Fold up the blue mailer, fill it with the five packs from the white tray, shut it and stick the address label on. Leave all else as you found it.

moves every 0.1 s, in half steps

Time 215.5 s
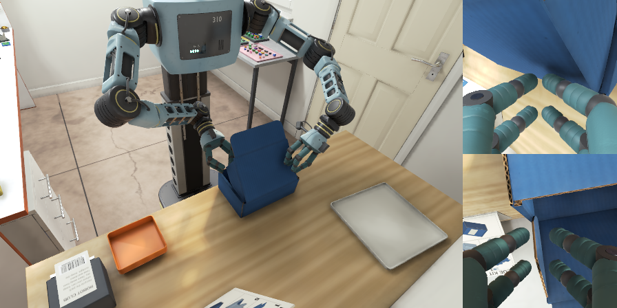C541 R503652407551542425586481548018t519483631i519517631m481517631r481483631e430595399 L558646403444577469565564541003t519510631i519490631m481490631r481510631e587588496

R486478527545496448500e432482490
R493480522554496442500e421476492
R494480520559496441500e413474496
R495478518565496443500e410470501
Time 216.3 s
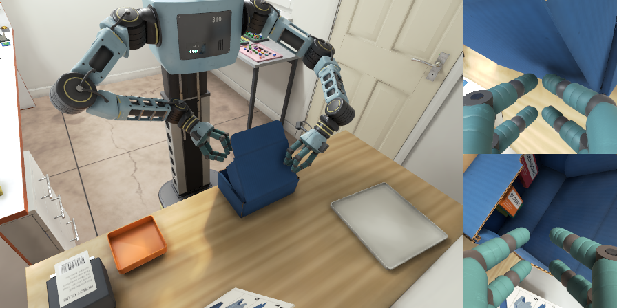C541 R503645415580543460551414509017t519483631i519517631m481517631r481483631e403587399 L558646403444577469565564541003t519510631i519490631m481490631r481510631e587588495

R518466541556480463500e451480512
R534456557542470466500e476490508
R550446575527458468500
R565436585512452472500t500491500i500509500m500509500r500491500
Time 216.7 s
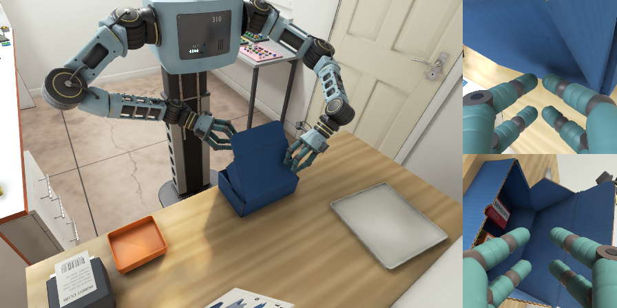C541 R509637425593534484533406495018t519483631i519517631m481517631r481483631e398585401 L558646403444577469565564541003t519510631i519490631m481490631r481510631e587588495

R576426583503452481500e553492475
R585412570500458493500e584458458
R592400550501468513500
R585402531509482526500i500502500
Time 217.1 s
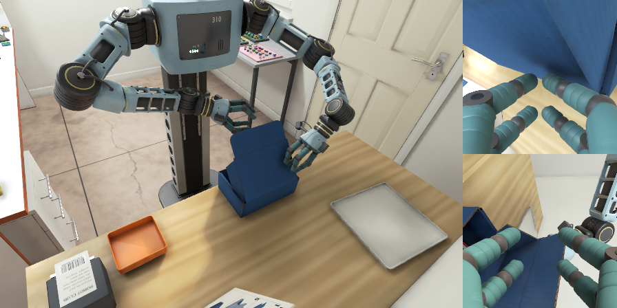C541 R522625435595530504530405500035t519474631i519525631m481525631r481475631e410579395 L558646403444577469565564541003t519510631i519490631m481490631r481510631e587588495

R570418514522502532500
R554438503537520527500
R539456495550536522500e558448496 Le499498497
R532468488559548516500e543482498
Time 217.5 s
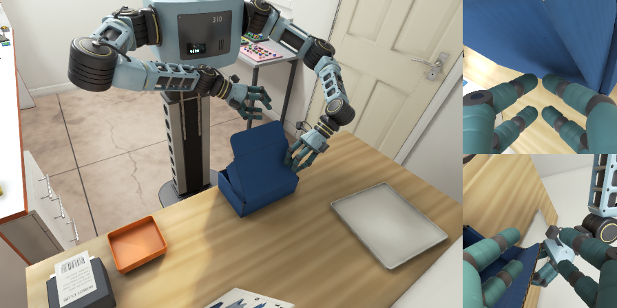C541 R533612436589545503544414475036t519474631i519526631m481526631r481474631e425563391 L558646403444577469565564541003t519510631i519490631m481490631r481510631e587587496

R528474483563554511500e536504500
R525482485555548508500e529512500
R513490492534532504500
R505494496
